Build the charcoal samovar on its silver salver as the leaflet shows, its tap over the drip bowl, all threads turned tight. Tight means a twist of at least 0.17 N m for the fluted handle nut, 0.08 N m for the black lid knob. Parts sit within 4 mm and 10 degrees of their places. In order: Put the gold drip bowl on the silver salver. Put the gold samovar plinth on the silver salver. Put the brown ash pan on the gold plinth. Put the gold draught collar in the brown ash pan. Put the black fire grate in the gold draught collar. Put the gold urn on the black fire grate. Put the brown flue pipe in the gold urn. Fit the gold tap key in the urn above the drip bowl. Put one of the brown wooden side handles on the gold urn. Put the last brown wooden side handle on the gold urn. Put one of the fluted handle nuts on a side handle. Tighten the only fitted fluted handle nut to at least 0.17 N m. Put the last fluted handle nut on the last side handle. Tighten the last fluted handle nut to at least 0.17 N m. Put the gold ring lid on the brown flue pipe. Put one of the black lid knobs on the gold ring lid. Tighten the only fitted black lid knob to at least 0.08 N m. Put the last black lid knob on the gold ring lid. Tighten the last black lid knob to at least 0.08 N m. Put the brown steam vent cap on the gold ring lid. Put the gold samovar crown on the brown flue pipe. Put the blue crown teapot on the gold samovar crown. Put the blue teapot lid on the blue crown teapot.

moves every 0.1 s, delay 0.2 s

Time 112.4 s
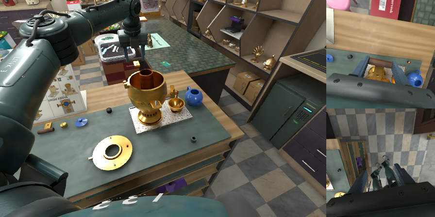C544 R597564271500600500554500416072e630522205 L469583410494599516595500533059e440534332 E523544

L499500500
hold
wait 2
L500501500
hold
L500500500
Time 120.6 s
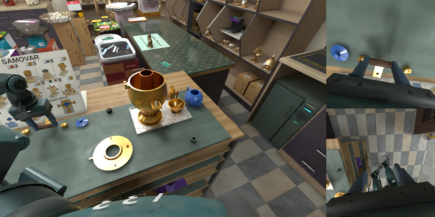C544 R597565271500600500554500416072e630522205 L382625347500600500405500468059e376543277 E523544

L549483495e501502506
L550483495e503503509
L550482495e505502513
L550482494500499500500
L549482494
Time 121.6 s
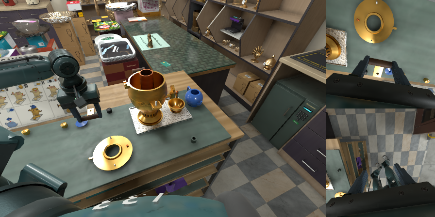C544 R597564271500600500554500416072e630522205 L437605341499600500406499466059e381543291 E523544

L549482494500499500500e526492534
L549482494
L550482494500499499500
L550482495
L549482495
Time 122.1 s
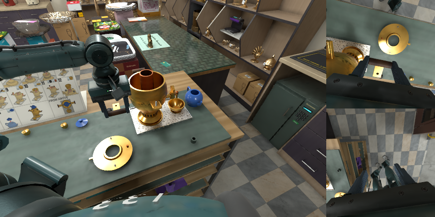C544 R597565271500600500554500416072e630522205 L464595337499600500406499465059e395540310 E523544

L549483495e543486526
L549483494500499500500
L542488494
L530498496
L516503498
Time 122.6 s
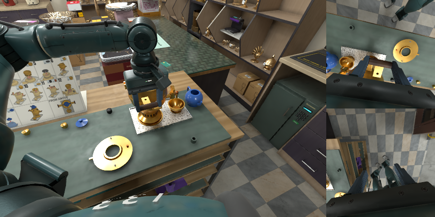C544 R597565271500600500554500416072e630522205 L492585335499600500407499464059e418534326 E523544

L506502500500500499500
hold
hold
L496502504
L494504508500501501500
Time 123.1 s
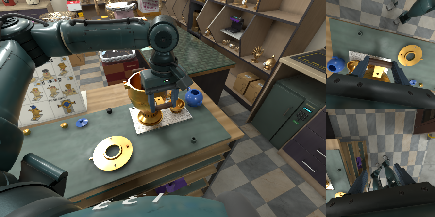C544 R597565271500600500554500416072e630522205 L500585334500600500407500464059e426534329 E523544

L493504509500501502500
L494503508501501502500
L497504505
L499505501
L500506500
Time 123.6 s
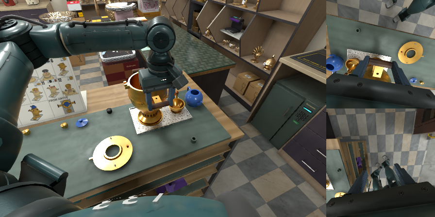C544 R597565271500600500554500416072e630522205 L498587337498600500406498465059e425535329 E523544

L500506500
L500507500
L500508500
L500509500
L500509500
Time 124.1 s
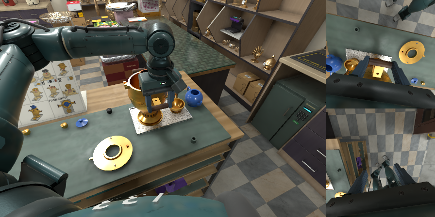C544 R597565271500600500554500416072e630522205 L497590338498600501406498465059e424536329 E523544

L500505500
hold
hold
L500500500500500500510
hold
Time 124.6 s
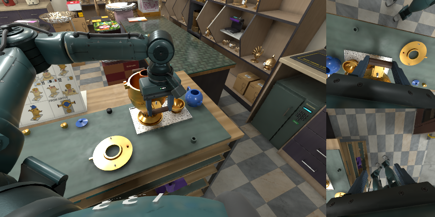C544 R597565271500600500554500416072e630522205 L497593337498600501406498465059e424538329 E523544

hold
hold
L500492500
L501479500
L497469500500497500500e499485498
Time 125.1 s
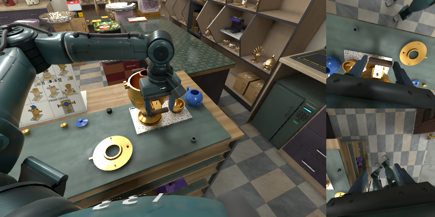C544 R597565271500600500554500416072e630522205 L497593337498600501406498465069e424538329 E523544

L489466500500492500500e492484495
L476477501500483500500e478490490
L461498502499472500500
L451512503499465500500
L448516503500463499500
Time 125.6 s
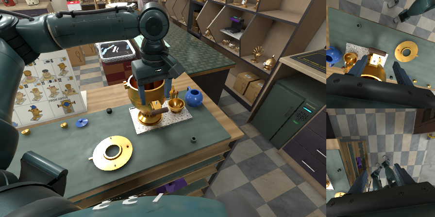C544 R597565271500600500554500416072e630522205 L492579338498600501412498453069e420532326 E523544

L448516503500463500500
L449516503500464500500
L449516503500464500500
L449515503500463500500
L449515503501463500500
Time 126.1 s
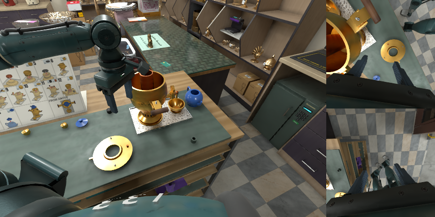C544 R597565271500600500554500416072e630522205 L464587339499600499463499407069e396538311 E523544

L449515503500464500500
L449515504500464500500
L449516503500463501500
L449516503501463501500
L449515503501464500500e490504471
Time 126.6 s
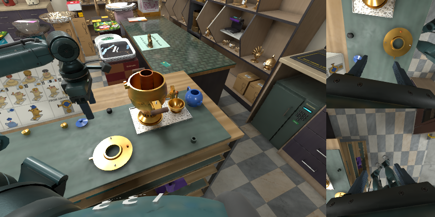C544 R597565271500600500554500416072e630522205 L436596341500600498533498406069e381543291 E523544

Re500500500 L448515503500464500500e491505474
L449515503500463500500e494504478
L450515504501464500500e495502481
L449516503501464501500
L448516503500463501500
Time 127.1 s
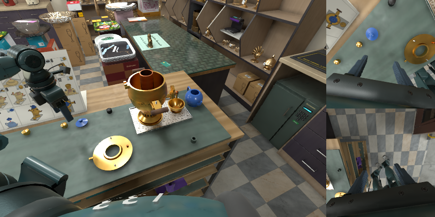C544 R597565271500600500554500416072e630522205 L408604342501600499587499450069e375545276 E523544

L449515503500464501500
L449515503500464501500
L449515503501463501500
L449515503501463501500e502504505
L449515503501464500500
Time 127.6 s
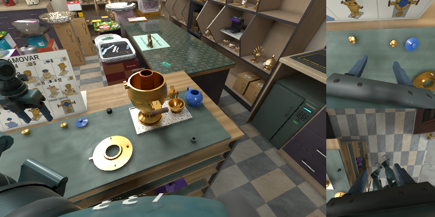C544 R597565271500600500554500416072e630522205 L379613344501600499598500519069e374544271 E523544

L458516503501470500500
L472519501500480501500
L486515501500490501500
L495507501
hold
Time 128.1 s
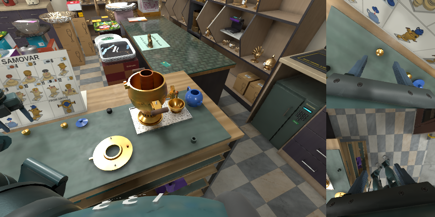C544 R597565271500600500554500416072e630522205 L355622345501600500570500571069e376545277 E523544

hold
hold
hold
L500509501500500500469
L500519503
L500523502
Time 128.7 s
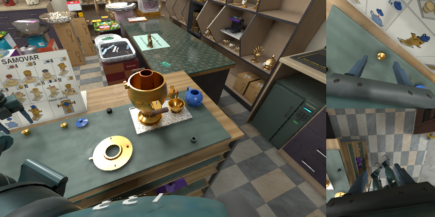C544 R597565271500600500554500416072e630522205 L354624346500600500568500573069e376545278 E523544

L500521500
L500512500
hold
hold
L500500500
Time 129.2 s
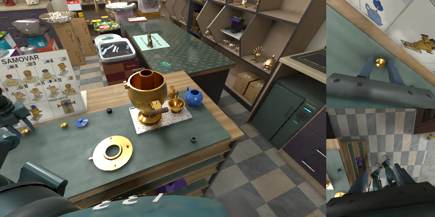C544 R597565271500600500554500416072e630522205 L354634346500600500568500573038e378545284 E523544

L500500500500500500495
hold
hold
L500500500500500500495
hold
L500500500500500500495
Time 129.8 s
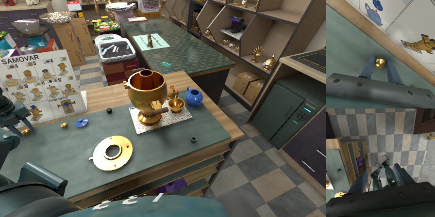C544 R597565271500600500554500416072e630522205 L354634346500600500568500573033e378545284 E523544

hold
L500500500500500500495
hold
L500500500500500500495
L501498500
L504486502500499500500
L510473504500497500500
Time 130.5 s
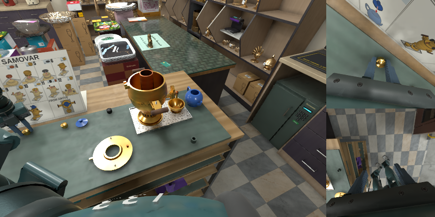C544 R597565271500600500554500416072e630522205 L354634346500600500568500573024e378545284 E523544

L524471510500492500500
L538476515500487500500
L545480519500484500500
L547481519500484500500
L547481519500484500500
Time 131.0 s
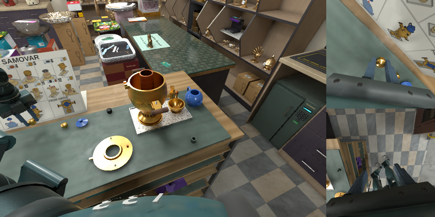C544 R597565271500600500554500416072e630522205 L367621351500600500557500582024e377545280 E523544

L547481519501484500500
L547481519501484499500
L546481519500484499500
L547481519500483500500
L547481519500483500500
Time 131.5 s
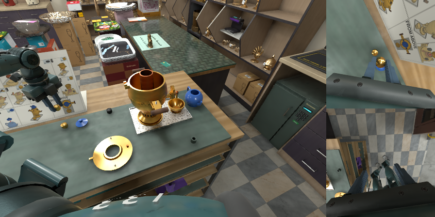C544 R597565271500600500554500416072e630522205 L392611362500600500529500596024e380544288 E523544

L547481519501484499500e517493527
Re499498500 L547481519501484499500e519491527
L546481519500484500500
L545481519500484500500
L547481519501484500500
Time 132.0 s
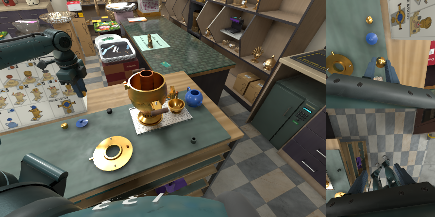C544 R597565271500600500554500416072e630521205 L419600373500600500498500600024e388541303 E523544

L547481519501484500500
L547481519501484499500
L547481519500484499500e536489525
L546481519500484500500e540487524
L546481519501484500500e541489521
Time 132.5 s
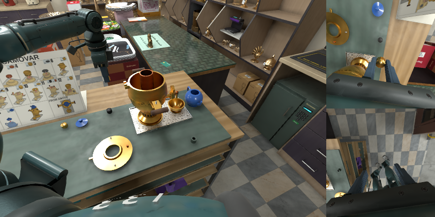C544 R597565271500600500554500416072e630521205 L444590383500600500468500595024e404536318 E523544

L547480519501484500500e545489518
L544482517501485500500
L535491513501488500500
L522502509500492500500
L510504505
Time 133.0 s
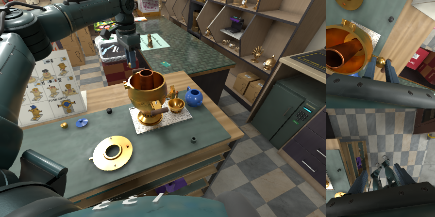C544 R597565271500600500554500416072e630521205 L469580393500600500442500581024e428530329 E523544

hold
hold
hold
hold
hold
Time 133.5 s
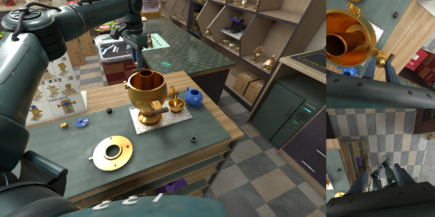C544 R597565271500600500554500416072e630521205 L474581395500600500438500578024e436531331 E523544

L502505502
L503510503
L504512503
L503510503
L502508502
L501507500
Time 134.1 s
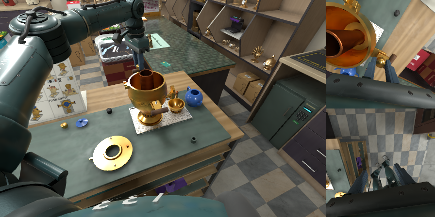C544 R597565271500600500554500416072e630521204 L475585396500600500438500578024e437532332 E523544

L500505499
L499505499
L499506500
L500507500
L500505500
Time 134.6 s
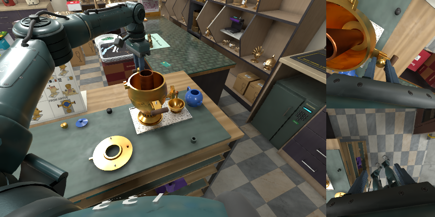C544 R597565271500600500554500416072e630521205 L475589396500600500438500578024e437534332 E523544

hold
hold
L500502500500518500500
L500502500500537501500
L500502500499548501500e500500499
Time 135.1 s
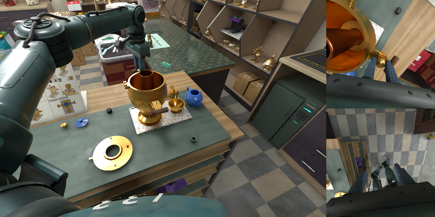C544 R597565271500600500554500416072e630521205 L475590397500600500441500581024e437535332 E523544

L500502500499553501500
L500502500499556501500
L500502500499556501500
L500502500499556501500e500500500
L500502500499556501500
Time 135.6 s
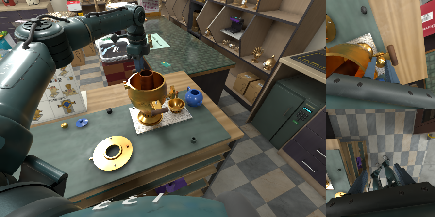C544 R597565271500600500554500416072e630521205 L475590397500600501531500595024e437536332 E523544

L500502500499556501500
L500502499498556501500
L500502499498557501500e502498500
L500502500499557501500
L500502500499556501500
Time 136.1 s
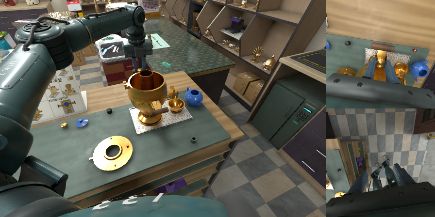C544 R597565271500600500554500416072e630521205 L475590397500600500598500519024e437537332 E523544

L500502500499556501500
L500502500499556501500
L500502500499556501500e501501500
L500502500499556501500
L500502500500557501500
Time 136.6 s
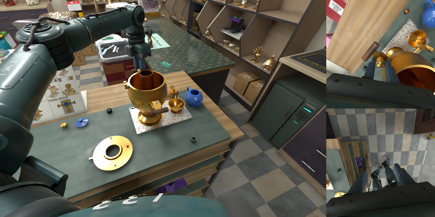C544 R597565271500600500554500416072e630521205 L475590397501600500564500424024e437537332 E523544

L500502499500557501500e499499501
L500502500499556501500
L500502500499556501500
L500502499499556501500
L500502499499556501500
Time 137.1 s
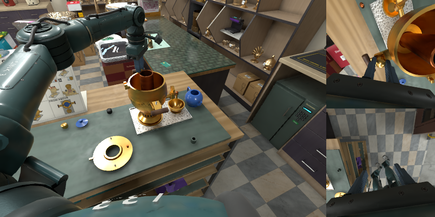C544 R597565271500600500554500416072e630522205 L475590397500600500464500407024e437537332 E523544

L500502499499556501500e501500501
L500502499499555501500
L500502500499554501500
L500502500499550501500e501500500
L500501499499542501500
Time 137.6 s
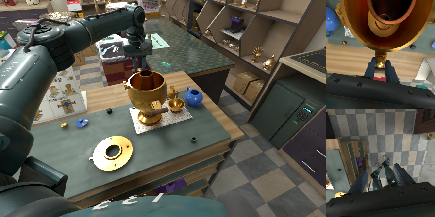C544 R597565271500600500554500416072e630521205 L475590397500600500401500485024e437538332 E523544

L500501499499525501500
hold
hold
hold
L500502500500483500510
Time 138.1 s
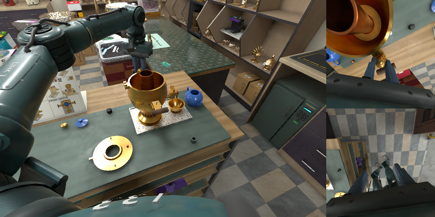C544 R597565271500600500554500416072e630521205 L475590397500600500406500534024e437538332 E523544

L500502500501465500507
L500500500501455500500e500497500
L500499500500449500500
L500499500501447500500
L500500500501447499500
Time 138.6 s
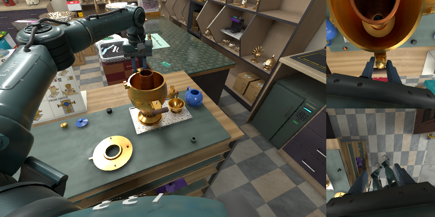C544 R597565271500600500554500416072e630521205 L475590397500600500402500481031e437537332 E523544

L500500500501447499500e499499500
L500500500501446499500
L501500500501446500500e502496500
L500501500500447500500
L500499500500447499500
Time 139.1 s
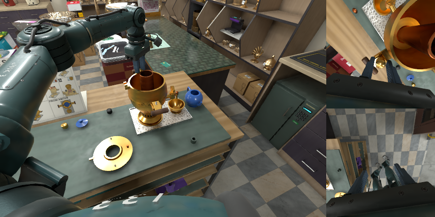C544 R597565271500600500554500416072e630521205 L475591397500600500465500406031e437538332 E523544

L500500500501447499500
L499500500501447499500
L500500500501447499500e499497500
L500500500500447500500
L500500500500447500500
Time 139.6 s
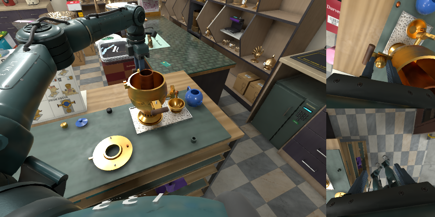C544 R597564271500600500554500416072e630521205 L475590397500600500561500421031e437537332 E523544

L500501500501447499500
L500500500501447499500e498497499
L500500500501446499500
L500499500501446500500
L500500500501447499500
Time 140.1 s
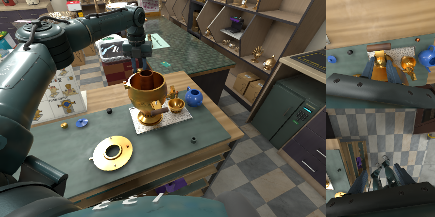C544 R597565271500600500554500416072e630522205 L475591397500600500599500510031e437537332 E523544

L500500500501447499500e500497500
L500501500500447499500
L501499500501447499500
L500500500501447500500
L499500500501448500500e501498501
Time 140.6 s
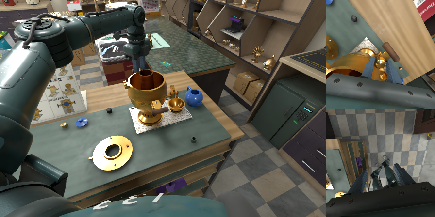C544 R597564271500600500554500416072e630521205 L475590397500600500543500590031e437535332 E523544

L500500500501453499500
L500500500501461499500
L500500500500477500500
L500500500
hold
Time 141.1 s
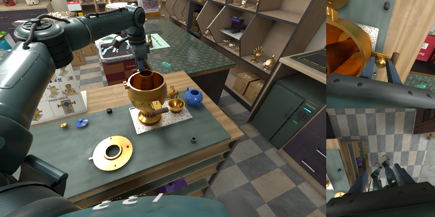C544 R597565271500600500554500416072e630521205 L475591397500600500460500592031e437536332 E523544

hold
L500500500500500500490
hold
hold
L500500500500500500494
hold
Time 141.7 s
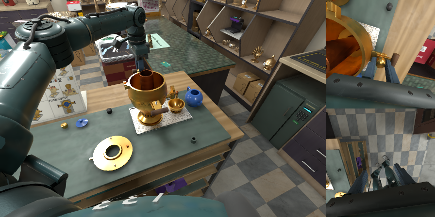C544 R597565271500600500554500416072e630521205 L475591397499600500458500591025e437536332 E523544

hold
L500500500500509500500
L500500500500526500500
L500500500499540500500e501497500
L500500500499548501500
L500500500499552501500
L500500500499553501500
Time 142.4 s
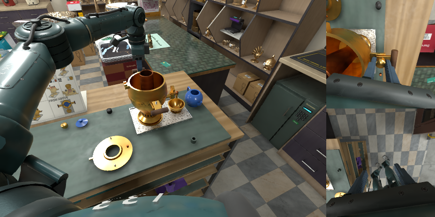C544 R597565271500600500554500416072e630521205 L475591397500600500492500600024e437535332 E523544

L500500500499553501500
L500500500499554501500e501498500
L500500500499554501500
L500500500499553501500
L500500500499553501500
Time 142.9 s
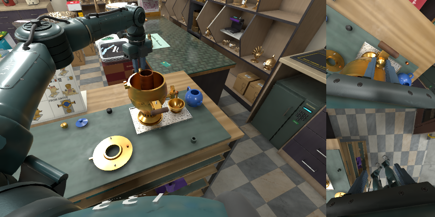C544 R597564271500600500554500416072e630521205 L475590397500600501580500560024e437536332 E523544

L500500499499553501500
L500500500499553501500e501500500
L500500500499553502500
L500500500499554502500
L500500500499554501500e502498500
